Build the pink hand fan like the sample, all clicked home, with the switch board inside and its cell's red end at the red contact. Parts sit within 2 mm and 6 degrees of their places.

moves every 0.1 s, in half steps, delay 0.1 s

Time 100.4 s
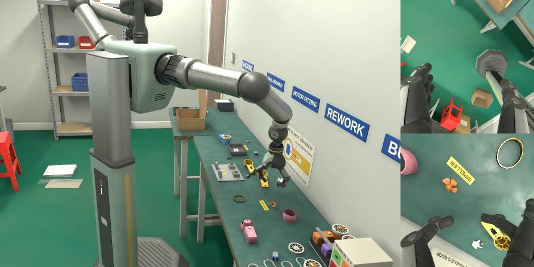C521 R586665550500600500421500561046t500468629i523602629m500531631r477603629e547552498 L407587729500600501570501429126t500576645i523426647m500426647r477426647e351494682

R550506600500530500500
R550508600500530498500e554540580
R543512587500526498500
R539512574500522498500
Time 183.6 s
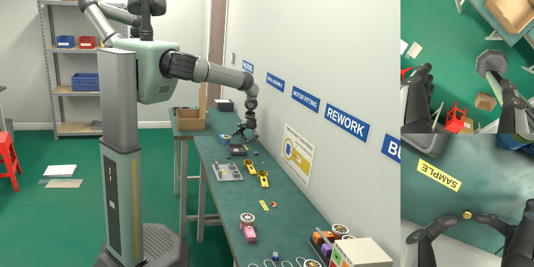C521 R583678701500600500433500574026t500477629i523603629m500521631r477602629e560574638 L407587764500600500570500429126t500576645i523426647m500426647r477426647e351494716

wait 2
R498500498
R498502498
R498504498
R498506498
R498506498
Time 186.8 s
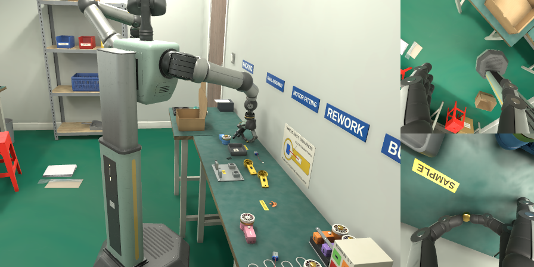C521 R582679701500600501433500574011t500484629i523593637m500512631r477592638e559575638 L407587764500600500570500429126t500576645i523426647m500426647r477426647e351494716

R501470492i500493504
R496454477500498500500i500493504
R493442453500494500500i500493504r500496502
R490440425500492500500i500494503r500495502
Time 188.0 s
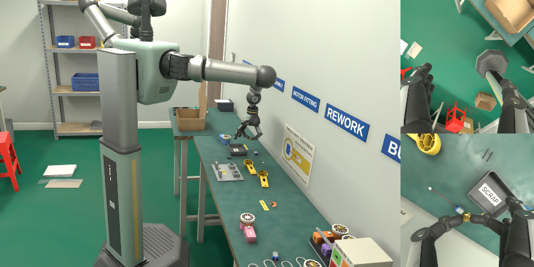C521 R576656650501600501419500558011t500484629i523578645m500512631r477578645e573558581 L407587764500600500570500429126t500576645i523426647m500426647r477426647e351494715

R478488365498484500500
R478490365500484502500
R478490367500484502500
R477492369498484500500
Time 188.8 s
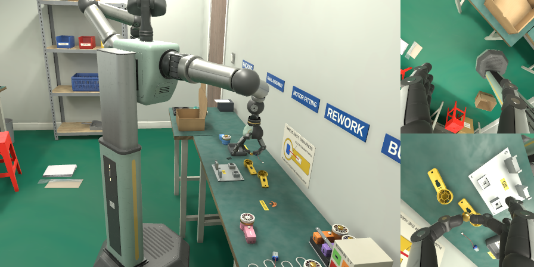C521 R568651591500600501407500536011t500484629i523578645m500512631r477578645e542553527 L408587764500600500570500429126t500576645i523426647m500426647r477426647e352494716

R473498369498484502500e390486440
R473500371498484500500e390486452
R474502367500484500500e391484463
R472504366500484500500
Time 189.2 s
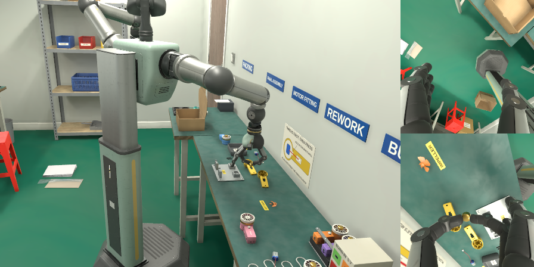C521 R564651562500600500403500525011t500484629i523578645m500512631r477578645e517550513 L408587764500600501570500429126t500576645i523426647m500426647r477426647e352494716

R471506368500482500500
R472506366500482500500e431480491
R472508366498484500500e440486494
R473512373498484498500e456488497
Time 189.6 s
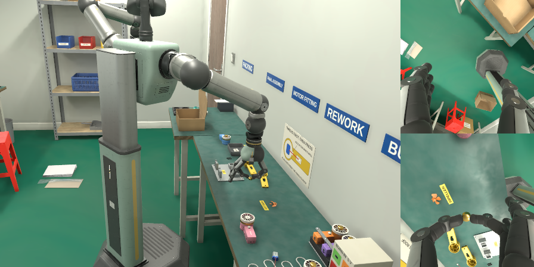C521 R558652532500600501401500512011t500484629i523578645m500512631r477578645e498545509 L407587763500600501570500429126t500576645i523426647m500426647r477426647e352494716

R471516372498484500500e470490499
R474518383500484500500
R480522401500486500500
R486524424498490500500
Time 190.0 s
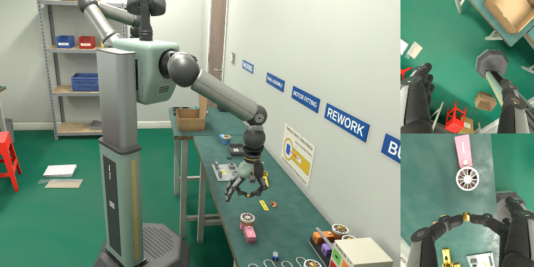C521 R553656504500600501400500500011t500484629i523578645m500512631r477578645e492543509 L407587763500600501570500429126t500576645i523426647m500426647r477426647e352494716

R489524451498494500500
R493518473
R497510490
R500504498
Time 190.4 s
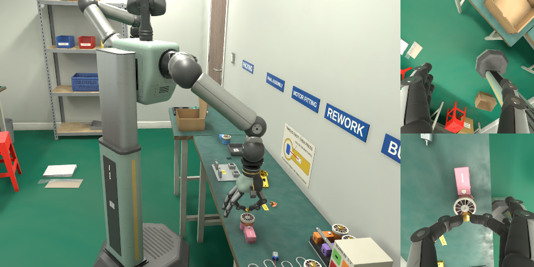C521 R550661492500600501400500495011t500484629i523578645m500512631r477578645e494544509 L408587763500600501570500429126t500576645i523426647m500426647r477426647e352494716

hold
hold
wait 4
R498500502
R498500504
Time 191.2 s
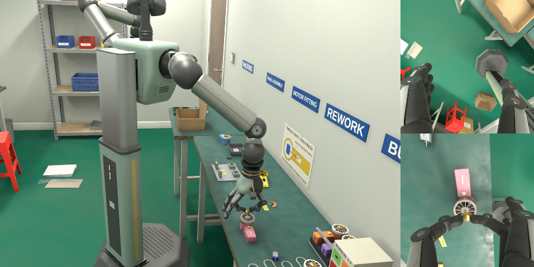C521 R551662491500600500400500495011t500484629i523578645m500512631r477578645e494544509 L407587763500600501570500429126t500576645i523426647m500426647r477426647e352494716

hold
R500498502
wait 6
R500500500
R502506500
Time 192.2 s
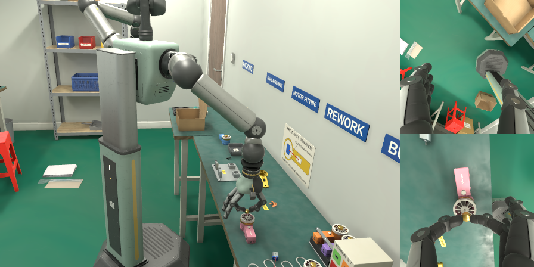C521 R550662492500600500400500495011t500484629i523578645m500512631r477578645e494544509 L407587763500600501570500429126t500576645i523426647m500426647r477426647e352494716

R504510502
R502514502e498514498
R500516500500502500500
R498514500
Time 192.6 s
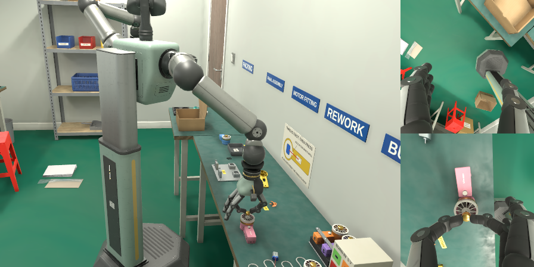C521 R551664492500600500400500495011t500484629i523578645m500512631r477578645e495546509 L408587763500600501570500429126t500576645i523426647m500426647r477426647e352493716

R500512500
hold
R500504502
hold
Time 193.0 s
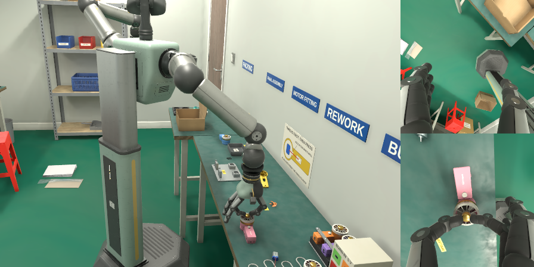C521 R551666492500600500400500496011t500484629i523578645m500512630r477578645e495548508 L407587763500600501570500429126t500576645i523426647m500426647r477426647e352493716

hold
hold
R500502502
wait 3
R500502504
hold
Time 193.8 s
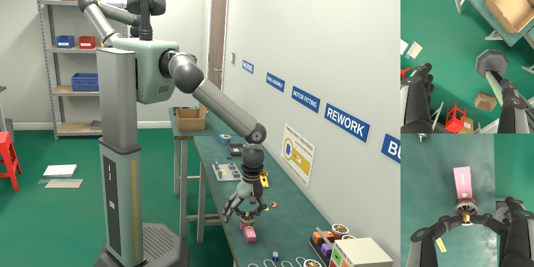C521 R551666492500600500400500496011t500484629i523578645m500512630r477578645e495548508 L407587763500600501570500429126t500576645i523426647m500426647r477426647e352493716

hold
hold
hold
R500504502
hold
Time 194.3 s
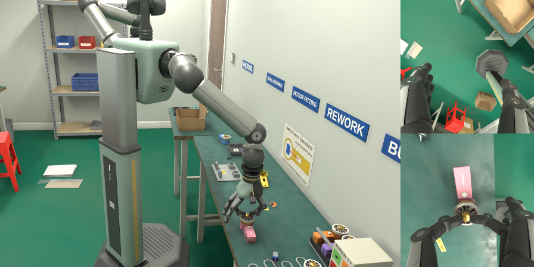C521 R551666492500600500400500496011t500484629i523578645m500512630r477578645e495548508 L407587763500600501570500429126t500576645i523426647m500426647r477426647e352493716

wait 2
R498502502t500504498m500494497
R498500502t500500501m500499500
Rt500499500m500501500
hold
R500498502t500498500m500502500
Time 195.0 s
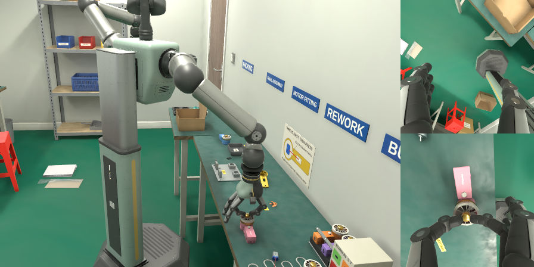C521 R551667492500600500400500496011t500483629i523578645m500512630r477578645e495548508 L407587763500600501570500429126t500576645i523426647m500426647r477426647e352493716

Rt500498500i500502499m500503500r500502499
R500496500t500495500i500506497m500506500r500506497
R498494500t500497500i500515492r500515492
R498488500i500517490r500516490
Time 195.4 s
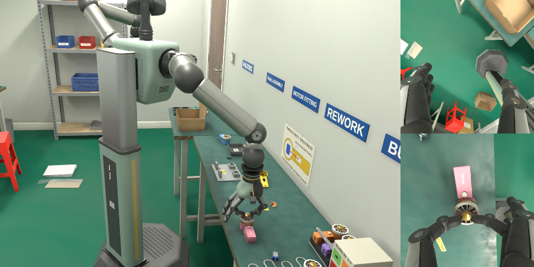C521 R551666492500600501400500496019t500480629i523581643m500516630r477581643e495548509 L408587763500600501570500429126t500576645i523426647m500426647r477426647e352493716

R498484502500498500500i500515490r500512492
R500486502i500510492r500509493
R500490502500498500500i500507494r500506496
hold
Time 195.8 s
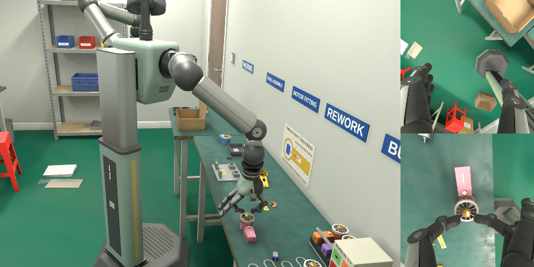C521 R551663492500600500400500495022t500479629i523599632m500519630r477597633e495546509 L407587763500600501570500429126t500576645i523426647m500426647r477426647e352493716

Rr500503498
Rr500503498
Ri500501499
Rt500502500m500498500
R500500500t500505500m500495500
R500502500t500505500
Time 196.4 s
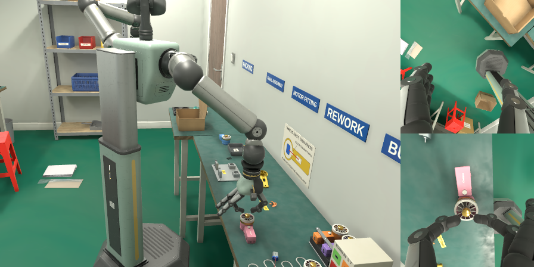C521 R551663492500600500400500495021t500480629i523602629m500518630r477603629e495546509 L407587763500600501570500429126t500576645i523426647m500426647r477426647e352493716

R498502500500498500500t500504500m500495500
Rt500504500m500495500
R498500500m500495500
R500502502t500504500m500495500
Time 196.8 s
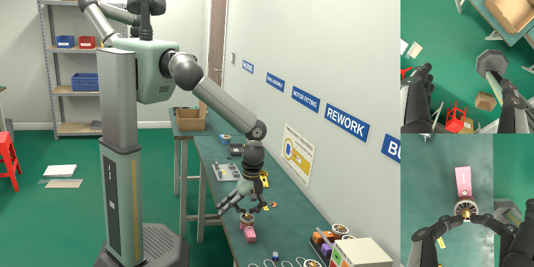C521 R551664492500600501400500494010t500485629i523602629m500512631r477603629e495546509 L408587763500600501570500429126t500576645i523426647m500426647r477426647e352493716

R500502502t500504499m500495500
Rt500504499m500495500
R500500500t500504500m500496500
R500502500t500504500
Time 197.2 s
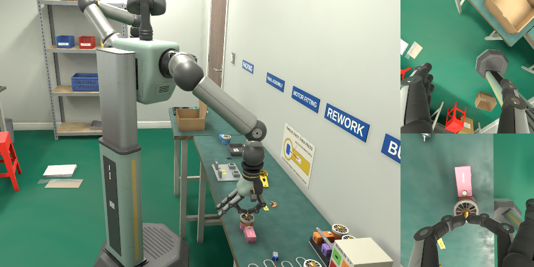C521 R551664492500600501400500494000t500488629i523602629m500506631r477603629e495546509 L408587763500600501570500429126t500576645i523426647m500426647r477426647e352493716

R498504500t500504500
R498504502t500500499
R500508502t500502498i500498502m500495497r500498502
R500514500i500497503r500496503
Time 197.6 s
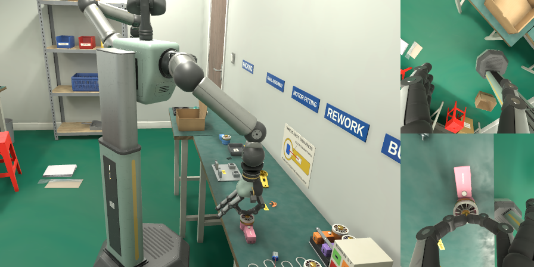C521 R551665492500600501400500494000t500490629i523602629m500505631r477603629e495546509 L407587763500600501570500429126t500576645i523426647m500426647r477426647e352493716

R500518500t500509494i500496504m500485490r500496504
R500524500t500515490i500494505m500476482r500495504
R500528498500500500500t500518488i500494505m500472477r500494505
R500532498i500494505r500494505e502522498
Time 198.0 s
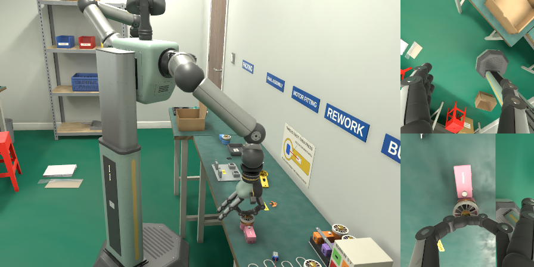C521 R551667493500600500400500494000t500492626i523597634m500504627r477597634e496548509 L407587764500600500570500429126t500576645i523426647m500426647r477426647e352493716

R498530500i500493505r500493505
R498532500i500493505m500472479
hold
Ri500495503r500496502
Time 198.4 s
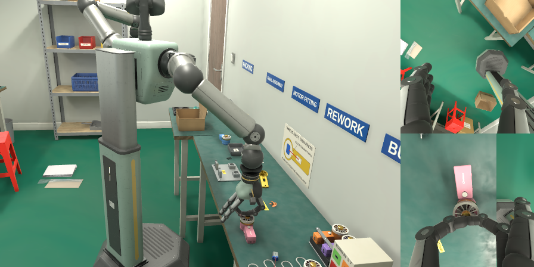C521 R551667492501600500400501494000t500492625i523590639m500504627r477590639e496549509 L407587764500600500570500429126t500576645i523426647m500426647r477426647e352493716

Ri500497502r500496502
Rr500495503
R498530500i500498501r500495503
R498522500i500499500
R498510500
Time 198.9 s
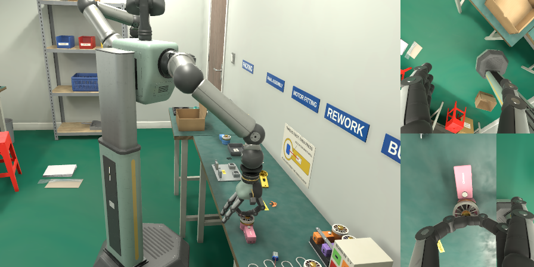C521 R551667492501600500400501494000t500492625i523586642m500504627r477584643e496549509 L407587764500600500570500429126t500576645i523426647m500426647r477426647e352493716

R498502500i500498501
R498496500i500496502
R500496500m500472477
Rt500518487
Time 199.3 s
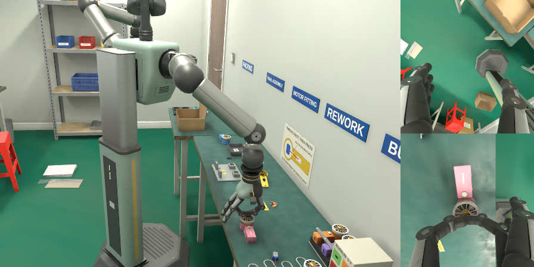C521 R551667492500600500400500494000t500492627i523583643m500503629r477582644e495548509 L408587763500600501570500429126t500576645i523426647m500426647r477426647e352494716

Ri500497501
Rm500473475
R498498500m500473476
Rt500512491i500506497m500481484r500505497
Rt500499498i500514492m500498496r500514491
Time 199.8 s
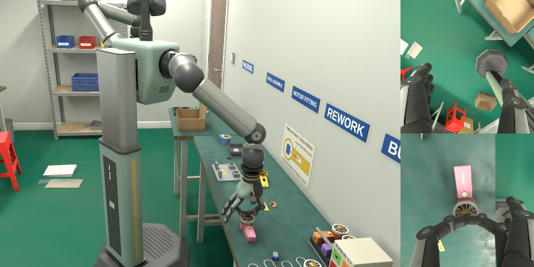C521 R551667492500600500400500494000t500492627i523579644m500503629r477582644e495547509 L408586763500600501570500429126t500576645i523426647m500426647r477426647e352493716

R500498500t500490502i500522486m500512501r500515490
Rt500490502i500518487m500514502r500512491
R500498502i500510492r500510492
Rm500506501
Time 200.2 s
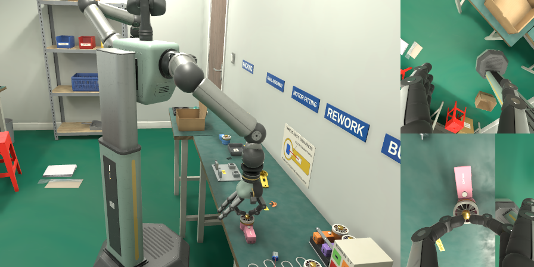C521 R551666492500600500400500494011t500485629i523600631m500513630r477597634e495547509 L407587763500600501570500429126t500576645i523426647m500426647r477426647e352493716

Ri500503497
R500502500
R500504500t500499500
R500506500
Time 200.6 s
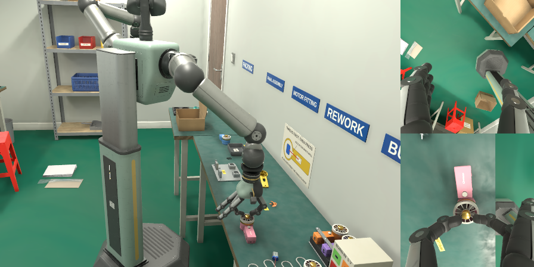C521 R551667492500600500400500494018t500482629i523600631m500517631r477603629e495547509 L407587763500600501570500429126t500576645i523426647m500426647r477426647e352493716

R500506500
Ri500504497
hold
Ri500502498
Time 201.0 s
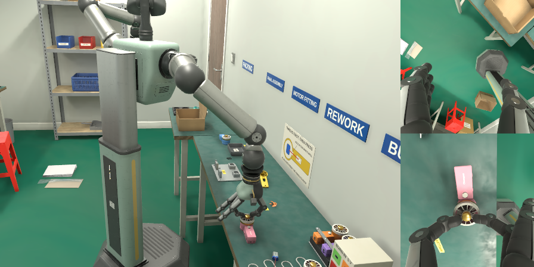C521 R551668492500600501400500494018t500482629i523602630m500517631r477603629e496548509 L408587763500600501570500429126t500576645i523426647m500426647r477426647e352493716

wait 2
Rt500503500m500496500
Rt500505500m500495500
Rm500495500
Rt500499500m500495500
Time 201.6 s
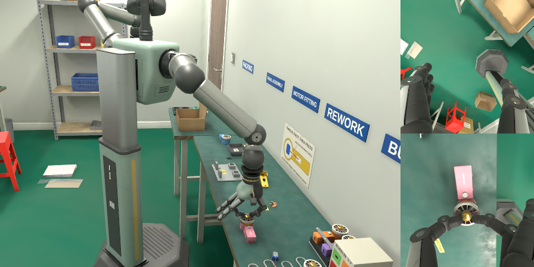C521 R551668492500600500400500494013t500483629i523603629m500514631r477603629e496548509 L408587763500600501570500429126t500576645i523426647m500426647r477426647e352494716

Rt500500499i500499501m500497498
Rt500502498i500496504m500495497r500497502
Ri500494505m500496497r500496504
Rt500504498m500496498r500495504
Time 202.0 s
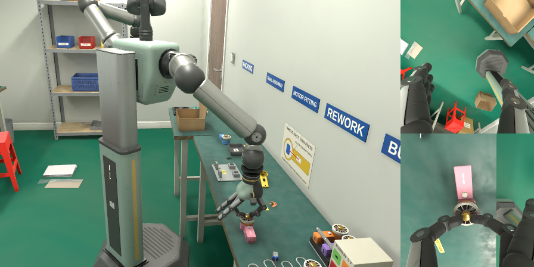C521 R551668492500600500400500494011t500483629i523602630m500512630r477602630e496548509 L407587763500600501570500429126t500576645i523426647m500426647r477426647e352494716

Ri500496503r500494505
Ri500496503
Ri500495503r500496503
hold
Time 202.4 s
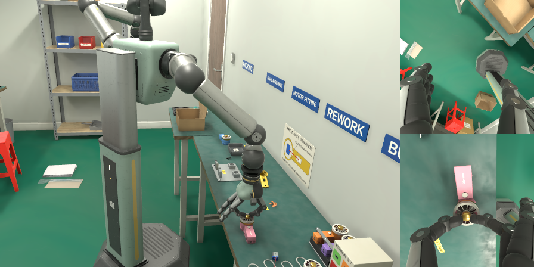C521 R551668492500600500400500494011t500484629i523596635m500512630r477596635e496548509 L407587763500600501570500429126t500576645i523426647m500426647r477426647e352494716

R500496502
R500492502i500499501r500498501
R498492500
R498494500t500505498i500497502m500494497r500497502
